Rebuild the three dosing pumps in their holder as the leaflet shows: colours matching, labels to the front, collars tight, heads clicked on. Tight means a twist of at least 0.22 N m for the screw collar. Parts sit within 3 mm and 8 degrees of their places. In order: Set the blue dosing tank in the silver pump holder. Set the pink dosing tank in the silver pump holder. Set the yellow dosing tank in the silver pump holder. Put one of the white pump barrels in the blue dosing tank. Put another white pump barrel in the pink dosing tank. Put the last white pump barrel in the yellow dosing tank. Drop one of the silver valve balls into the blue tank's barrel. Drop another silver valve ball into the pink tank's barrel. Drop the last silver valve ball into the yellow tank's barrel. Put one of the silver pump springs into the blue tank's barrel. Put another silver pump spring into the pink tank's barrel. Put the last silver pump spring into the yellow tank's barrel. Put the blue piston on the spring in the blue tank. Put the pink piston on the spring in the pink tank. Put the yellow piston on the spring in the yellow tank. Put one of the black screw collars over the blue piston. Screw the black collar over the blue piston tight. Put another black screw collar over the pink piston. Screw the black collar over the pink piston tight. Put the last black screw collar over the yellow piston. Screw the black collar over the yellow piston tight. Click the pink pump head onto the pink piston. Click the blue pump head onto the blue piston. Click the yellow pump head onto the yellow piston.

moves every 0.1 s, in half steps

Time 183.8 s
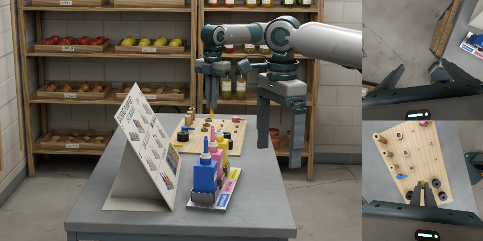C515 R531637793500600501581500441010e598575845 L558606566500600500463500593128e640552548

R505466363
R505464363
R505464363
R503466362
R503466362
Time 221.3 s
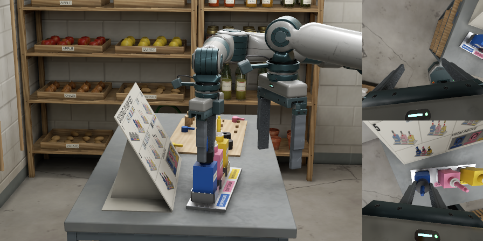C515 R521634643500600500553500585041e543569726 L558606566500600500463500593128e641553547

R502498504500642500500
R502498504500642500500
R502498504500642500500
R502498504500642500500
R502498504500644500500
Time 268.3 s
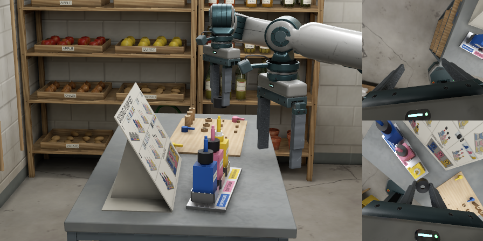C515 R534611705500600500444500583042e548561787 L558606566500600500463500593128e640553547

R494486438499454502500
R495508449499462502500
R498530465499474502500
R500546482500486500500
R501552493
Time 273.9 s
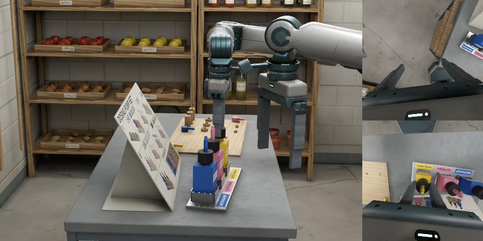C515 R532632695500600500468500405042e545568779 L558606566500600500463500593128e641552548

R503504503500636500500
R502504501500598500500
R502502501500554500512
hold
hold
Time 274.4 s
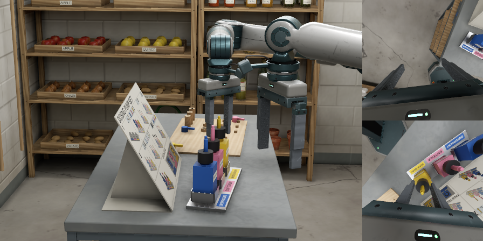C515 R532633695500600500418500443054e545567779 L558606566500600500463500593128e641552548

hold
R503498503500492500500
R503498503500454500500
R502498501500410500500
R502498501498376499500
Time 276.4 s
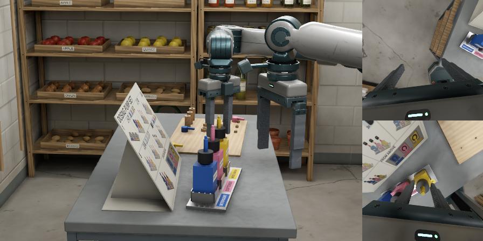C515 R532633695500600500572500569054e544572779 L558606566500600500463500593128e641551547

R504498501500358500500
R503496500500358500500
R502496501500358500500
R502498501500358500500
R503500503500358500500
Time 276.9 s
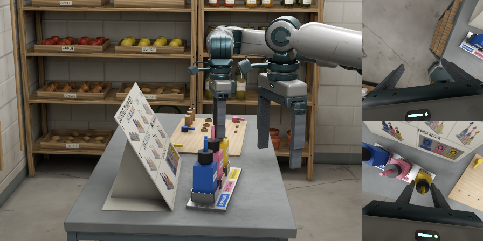C515 R532633695500600500477500597054e545572779 L558606566500600500463500593128e641552548

R502498501500366500500e498502496
R502498501500404500500
R502498501500448500500
hold
hold
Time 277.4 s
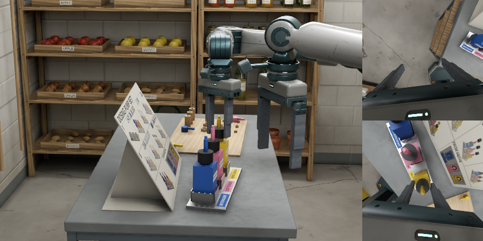C515 R532633695500600500425501566054e544572779 L558606566500600500463500593128e641552547

hold
R502498501502500501479
hold
hold
hold
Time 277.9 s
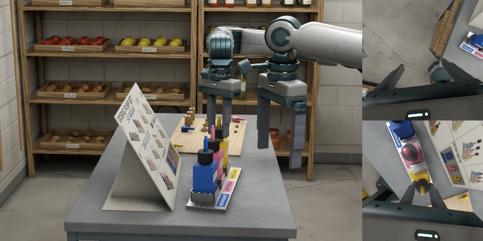C515 R532633695500600500424500565042e544572779 L558606566500600500463500593128e641552547

R502498501500508500500
R502498501500546500500
R502498501500590500500
R502498501500624500500
R502498501500638500500
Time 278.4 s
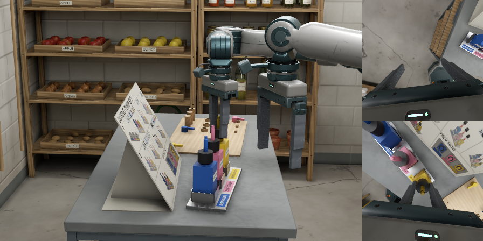C515 R532633695500600500456500590042e544573779 L558606566500600500463500593128e641552547

R502498501500640500500e500494500
R502498501500642500500
R503498503500642500500
R503500503500642500500
R503500503500642500500
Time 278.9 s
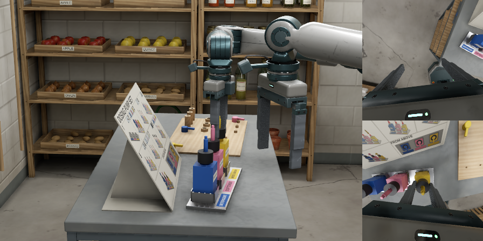C515 R532633695500600500554500584042e545572779 L558606566500600500463500593128e641552547

R502498501500642500500e500494497
R502498501500642500500
R502498501500642500500
R502498501500642500500
R503498503500642500500
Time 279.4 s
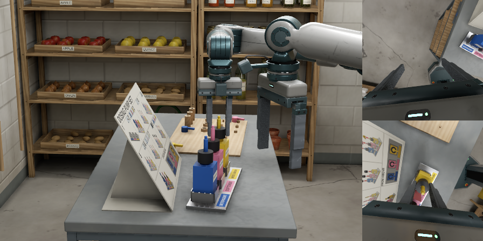C515 R532633695500600500600500496042e545571779 L558606566500600500463500593128e641552548

R503498503500644500500
R503500503500644500500e498492490
R503500500501642498500
R503500500501642498500
R504500501500642500500
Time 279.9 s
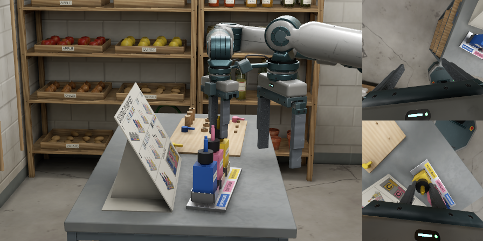C515 R532633695500600500548500412042e545570779 L558606566500600500463500593128e641551547

R503498503500642500500
R503498503500642500500e500494497
R502500501500642500500
R503500500500642500500
R503498500500636500500
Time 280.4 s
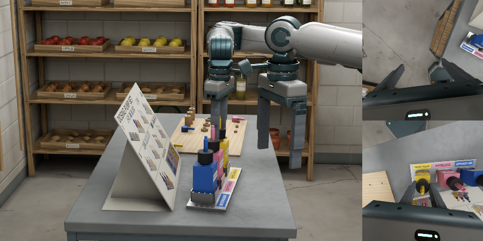C515 R532633695500600500449500414042e545569779 L558606566500600500463500593128e641552547

R502498501500598500500
hold
hold
hold
hold
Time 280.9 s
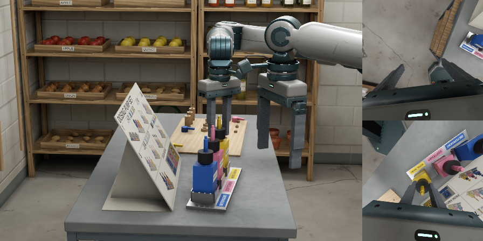C515 R532633695500600500418500443042e545568779 L558606566500600500463500593128e641552547

hold
R503498500500500500512
hold
hold
hold
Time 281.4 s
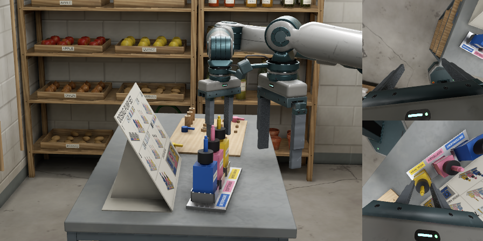C515 R532633695500600500418500443054e545568779 L558606566500600500463500593128e641552547

R503498503500476500500
R503498503500432500500e500498497
R502498501500390500500
R502498501500368500500
R502498501500360500500
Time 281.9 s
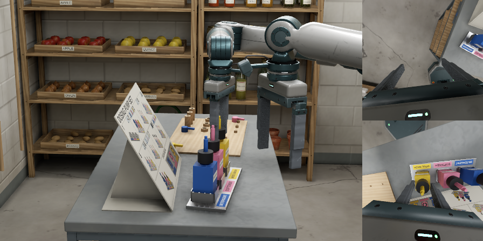C515 R533633695500600500465500406054e545568779 L558606566500600500463500593128e641552548

R502500501500358500500
R502498501498358499500e498508496
R502498501498358499500
R502498501500358500500
R502500501500358500500e498506496
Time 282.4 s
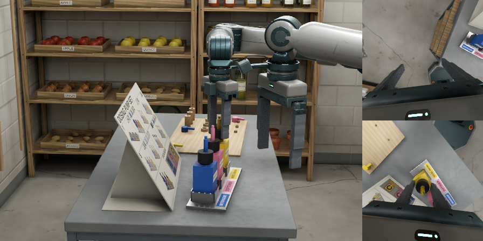C515 R532633695500600500554500416054e544570779 L558606566500600500463500593128e641552547

R502498501500358500500
R502498501500358500500
R502498501500358500500
R502498501500358500500e500504500
R502498501498358499500
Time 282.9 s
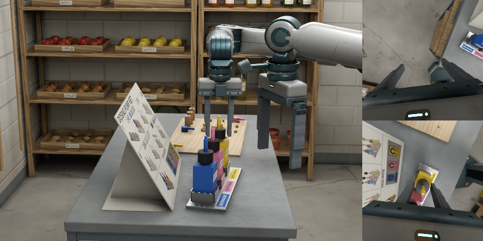C515 R532633695500600500600500504054e544571779 L558606566500600500463500593128e641552547

R503498500498358499500
R503496500500358500500
R503498503500358500500e498502493
R503500503500358500500
R502500501500358500500
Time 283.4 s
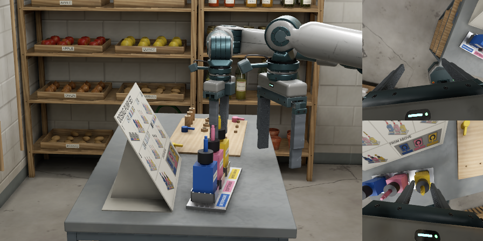C515 R532633695500600500538500592054e544572779 L558606566500600500463500593128e641552548

R502500501500358500500
R502498501500358500500
R502498501500358500500e498502493
R502498501500358500500
R502498501500382500500
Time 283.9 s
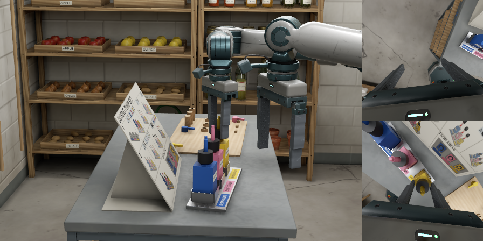C515 R532633695500600500440500580054e544572779 L558606566500600500463500593128e641551547

R504500501500426500500
hold
hold
R502498501
hold
R502498501500500500479
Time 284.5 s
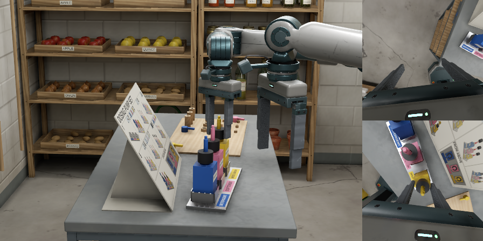C515 R532634695500600500424500565054e544573779 L558606566500600500463500593128e641551547

hold
hold
hold
R502498501500526500500
R502498501500570500500
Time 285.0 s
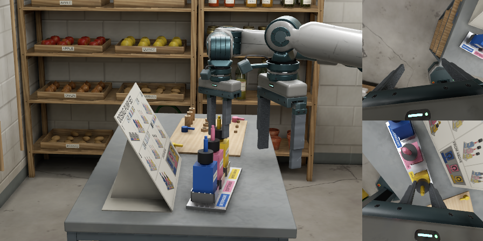C515 R532634695500600500426500567041e544573779 L558606566500600500463500593128e641551547

R502498501500610500500
R502498501500632500500e500496497
R502498501500638500500
R502498501500642500500
R502498501500642500500
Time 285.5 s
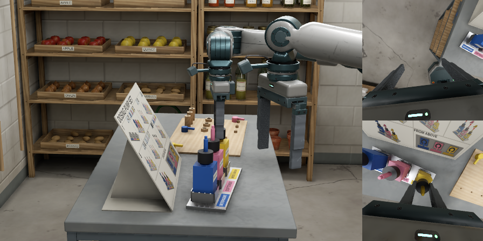C515 R532634695500600500506500600041e544572779 L558606566500600500463500593128e641552547

R502498501500642500500e500492497
R502498501500642500500
R502498501502642501500
R503498503502642501500
R503498503502642501500
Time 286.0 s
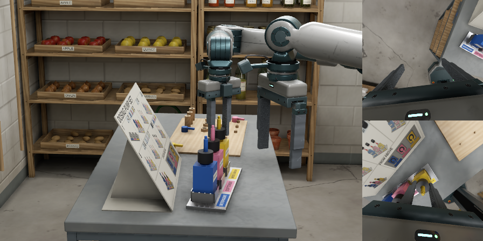C515 R532634695500600500589500546041e544571779 L558606566500600500463500593128e641552548

R503498503500642500500
R503498503500642500500e500494497
R503498503500642500500
R503498503500644500500
R502498501501644498500
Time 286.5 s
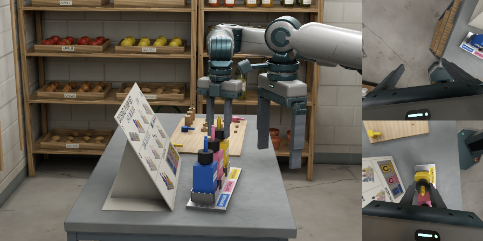C515 R532634695500600500585500447041e545570779 L558606566500600500463500593128e641552548

R502498501501642498500
R502498501501642498500
R504498501500642500500e498494493
R504498501500642500500
R504498501500642500500
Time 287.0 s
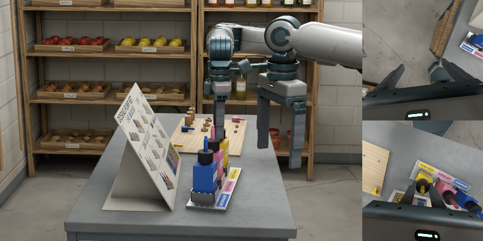C515 R532634695500600500508500400041e545569779 L558606566500600500463500593128e641551547

R504500501500642500500
R502500501500642500500e500494497
R502498501501618498500
R502498501498574499500
R502498501500534500500
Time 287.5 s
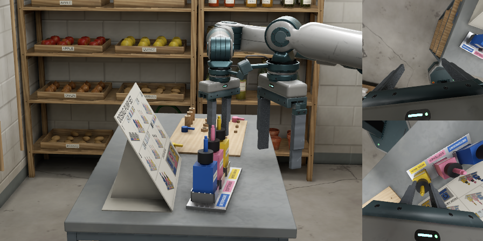C515 R532634695500600500420500440041e545568779 L558606566500600500463500593128e641552548

hold
hold
hold
R503498500500500500513
hold
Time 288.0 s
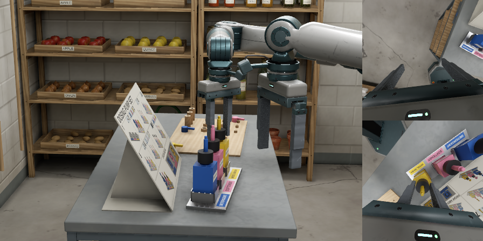C515 R532634695500600500417500444054e545568779 L558606566500600500463500593128e641552548

hold
hold
R503498503500492500500
R503498503500454500500
R502498501500410500500
R502498501500376500500
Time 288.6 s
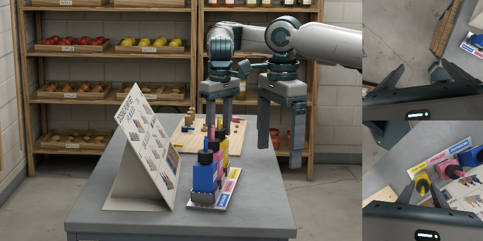C515 R533634695500600500426500433054e545569779 L558606566500600500463500593128e641552548

R502498501500362500500
R502498501500358500500e498506496
R502498501500358500500
R502498501500358500500
R502500501498358499500
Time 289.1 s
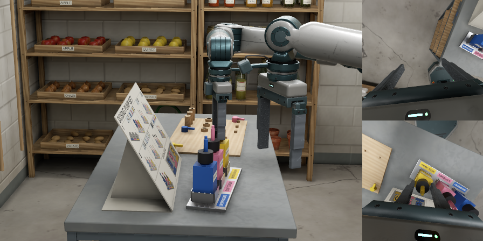C515 R532634695500600501526501403054e544570779 L558606566500600500463500593128e641552547

R502498501498358499500e500504500
R502498501500358500500
R502498501500358500500
R503498500500358500500
R502498501500358500500e498506496
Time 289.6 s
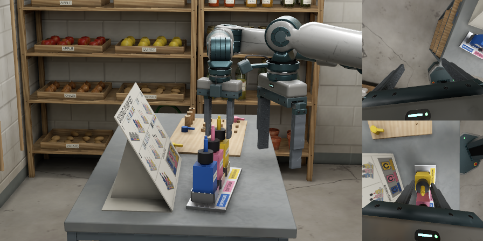C515 R532634695500600500596500473054e544571779 L558606566500600500463500593128e641552548

R502498501500358500500
R502498501500358500500
R503500503500358500500
R503500503498358499500e500504500
R502498501498358499500
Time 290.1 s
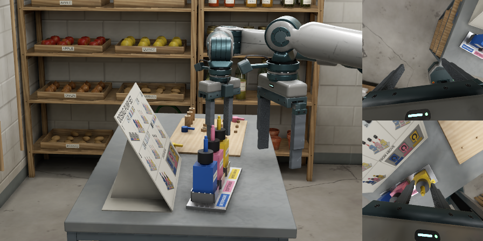C515 R532634695500600500572500569054e544572779 L558606566500600500463500593128e641552547

R502498501500358500500
R502498501500358500500
R503498500500358500500
R503498500500358500500e498504493
R503498500500358500500
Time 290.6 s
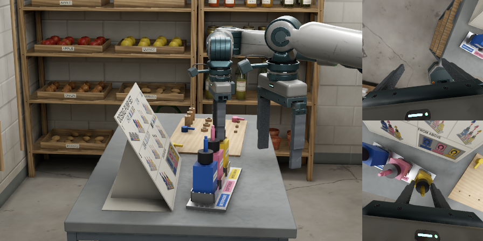C515 R532634695500600500477500597054e544573779 L558606566500600500463500593128e641551547

R502498501500366500500
R502498501500404500500
R502498501500448500500
hold
hold
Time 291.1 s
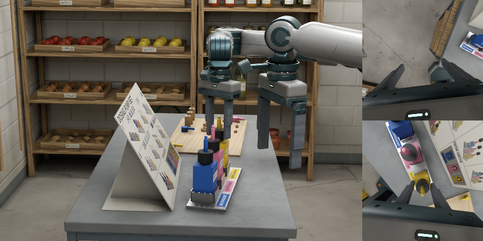C515 R532634695500600500424500566054e544573779 L558606566500600500463500593128e641551547

hold
R503498503500500500478
hold
hold
hold
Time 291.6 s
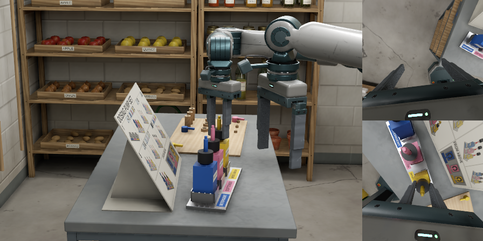C515 R532634695500600500424500565042e544573779 L558606566500600500463500593128e641551547

R502498501500508500500
R502498501500546500500
R502498501500590500500e500494497
R502500501500624500500
R502500501500638500500
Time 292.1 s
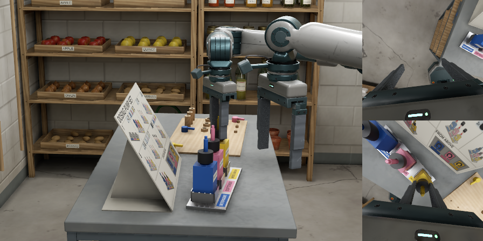C515 R532634695500600500456500590042e544573779 L558606566500600500463500593128e641552547

R502500501502642501500
R502500501502642501500
R502500501502642501500e498496493
R503500503500642500500
R503500503500642500500
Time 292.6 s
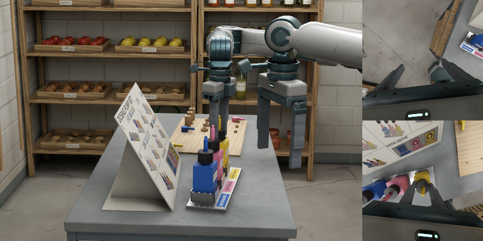C515 R532634695500600500554500584042e544572779 L558606566500600500463500593128e641552547

R503500503500642500500
R502500501501642498500e498496490
R502500501501642498500
R503500503501642498500
R503500503500642500500
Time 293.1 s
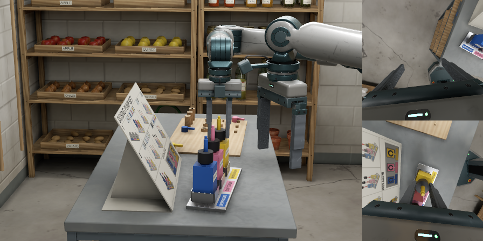C515 R532634695500600500599500486042e545571779 L558606566500600500463500593128e641552547

R503500503500642500500
R503500503501642498500e498494490
R503500503501644498500
R503500503501644498500
R502500501500642500500
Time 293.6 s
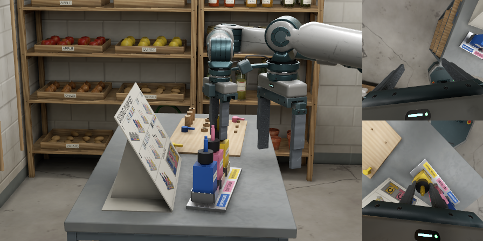C515 R532634695500600500538500407042e545570779 L558606566500600500463500593128e641551547

R502500501500642500500
R503500500500642500500e500492497
R502500501500642500500
R502500501500642500500
R502500501500638500500
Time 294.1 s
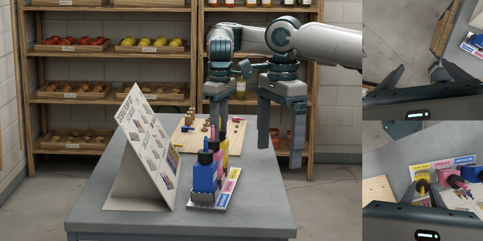C515 R532635695500600500442500419041e545569779 L558606566500600500463500593128e641552548

R502498501500600500500
R503498503500558500500
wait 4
R502498501500504500512
hold
hold
hold
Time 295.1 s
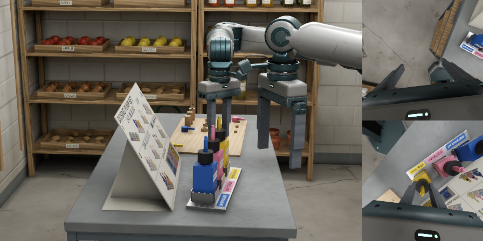C515 R532635695500600500418500442042e545569779 L558606566500600500463500593128e641552548

hold
hold
hold
hold
R502488501
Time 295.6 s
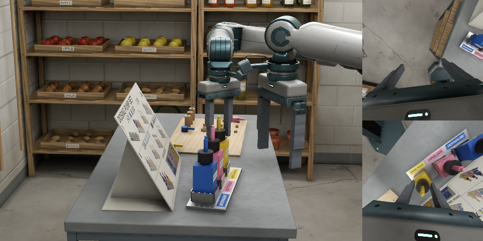C515 R532635695500600500418500443054e545569779 L558606566500600500463500593128e641552548

R502468501
R503436500
R503400500
R507390519500498500500
R512406554500496500500
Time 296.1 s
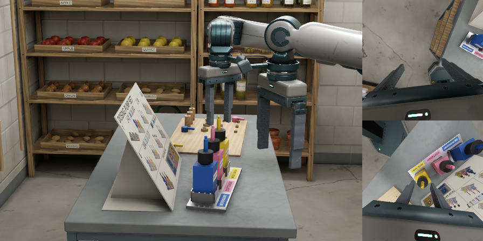C515 R533621695500600500418500443054e545562779 L558606566500600500463500593128e641552548

R518446593500492500500
R521486622500488500500e541498604
R523516634501486498486
R525532638501486498500
R527538637501488498500
